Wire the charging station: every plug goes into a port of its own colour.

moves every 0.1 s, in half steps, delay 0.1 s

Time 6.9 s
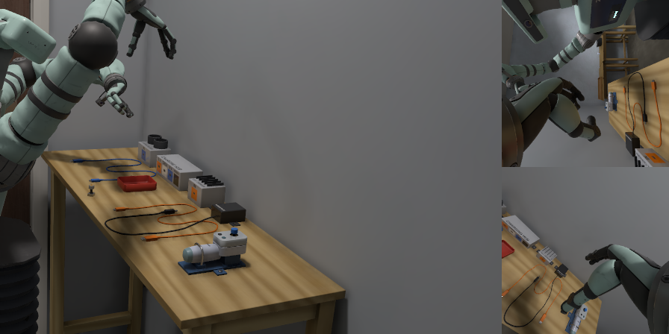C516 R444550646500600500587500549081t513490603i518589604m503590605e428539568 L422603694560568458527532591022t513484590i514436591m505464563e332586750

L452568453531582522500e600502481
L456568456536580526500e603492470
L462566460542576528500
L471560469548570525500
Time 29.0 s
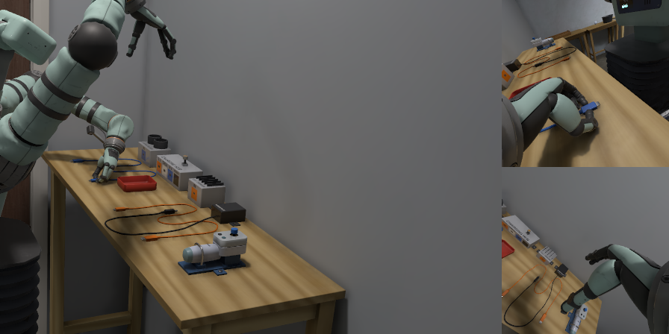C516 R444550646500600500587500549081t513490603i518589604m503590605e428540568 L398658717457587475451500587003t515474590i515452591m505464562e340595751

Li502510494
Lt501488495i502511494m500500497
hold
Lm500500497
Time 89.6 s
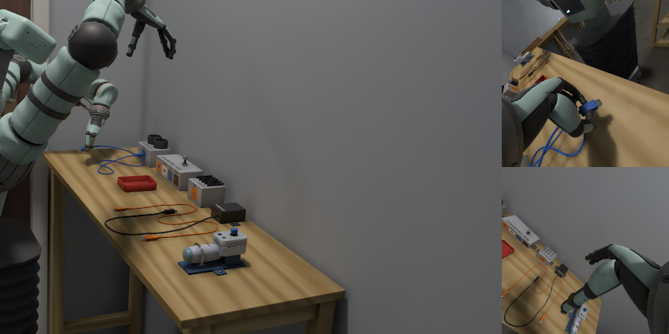C516 R444550646500600500587500549081t513490603i518589604m503590605e428539568 L380646761478597503479492598007t515475590i515449591m505462552e325583749

L538478478536572467500t501492497i502508496
L538480478537574473500t501491496i502510495e497480493
L535482479536576477500t501489495i502511494
L535482479536578484500t501488495i502512494
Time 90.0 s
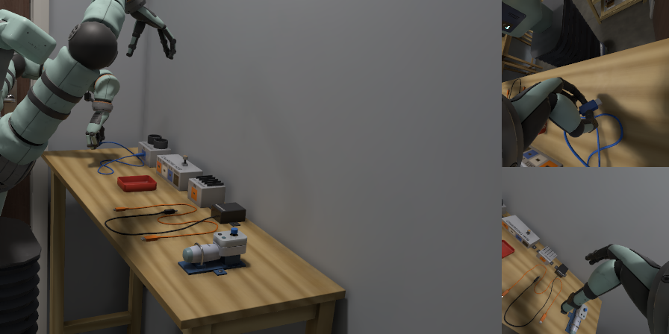C516 R444550646500600500587500549081t513490603i518589604m503590605e428539568 L391641758520592534532461586006t515475590i516450591m505462552e323579747

L534484480539578491500
L534486480540578496500
L532488479538578503500t501488494i500511493
L532490479539576508500e530478492
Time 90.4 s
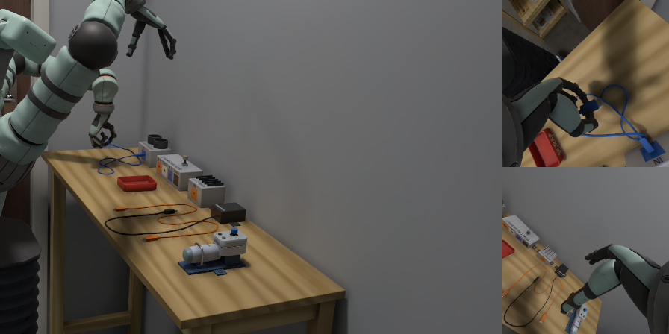C516 R444550646500600500587500549081t513490603i518589604m503590605e428539568 L399638754548580538565439546006t515475590i518450592m505462552e325576747

L532488479541576515500
L531488478541574522500
L531490478540572526500
L532492476539570531500
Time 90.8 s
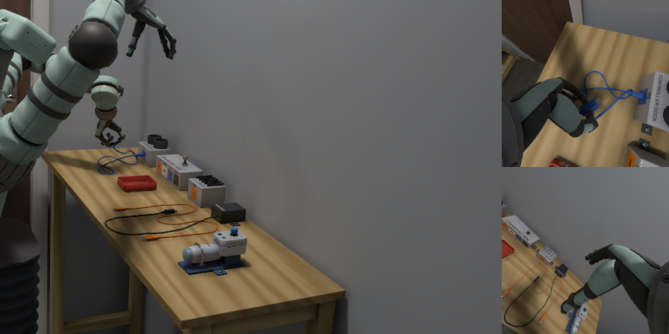C516 R444550646500600500587500549081t513490603i518589604m503590605e428539568 L408636749561575526579445474006t515475590i516450592m505462552e332572745

L533494475540568536500
L534494470538562540500
L541498460532552538500
L547502452525542530500
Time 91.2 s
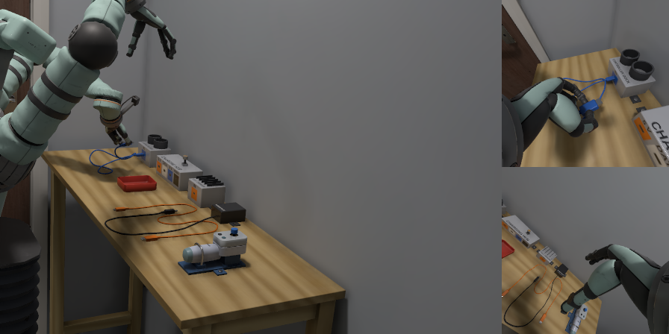C516 R444550646500600500587500549081t513490603i518589604m503590605e428539568 L416635743551584520562481424006t515475590i516450592m505462552e345565739

L552512439516526519500t501492497i500508495
L557522428509512509500t501495498i499505497
L555532427503502500500
L548540433499494494500i501506497
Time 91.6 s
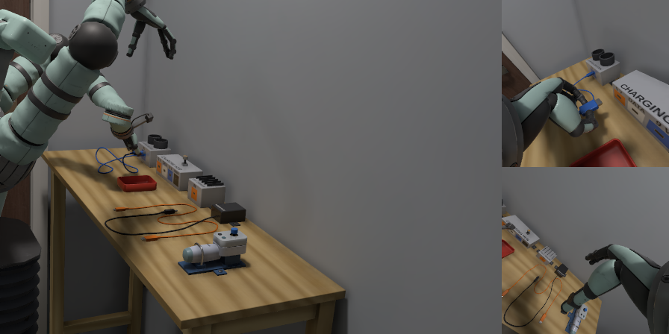C516 R444550646500600500587500549081t513490603i518589604m503590605e428539568 L427639731541589522545502411006t516475591i515450592m505462552e365563729

L537540453497494493500t501493497i502507496
L528534471497496493500t501492496i502508495
L517520487t501493497i501507496
L507508497t500495498i500505497
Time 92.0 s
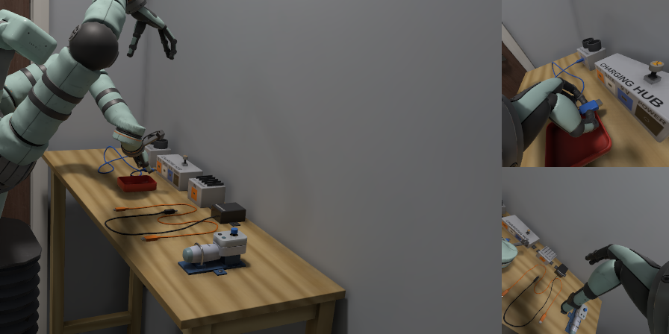C516 R445550646500600500587500549081t513490603i518589604m503590605e428539568 L437648720543587523548500412006t516475590i516450592m505462552e378570722

L502502501
L500500500
hold
hold
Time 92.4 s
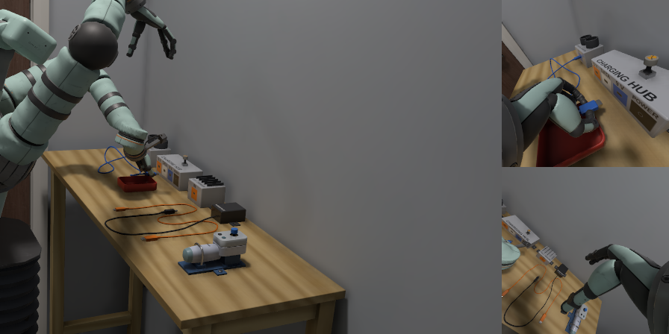C516 R444550646500600500587500549081t513490603i518589604m503590605e428539568 L438649719543587523548499412007t516475590i515449591m505462552e380572722

L497498500
hold
hold
hold
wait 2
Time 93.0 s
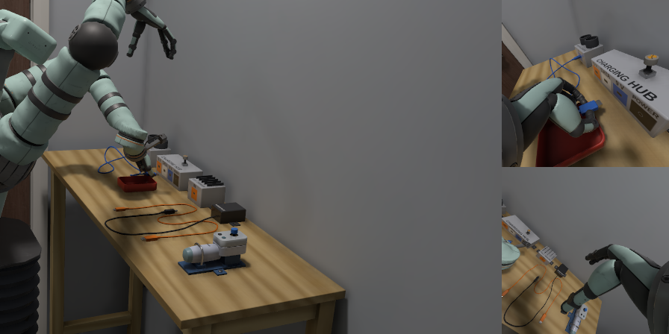C516 R444550646500600500587500549081t513490603i518589604m503590605e428539568 L438650719543587523548499412007t516475590i515449591m505462552e380572722

hold
L499498502
hold
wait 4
L505498504504500495500t500494498i501506497
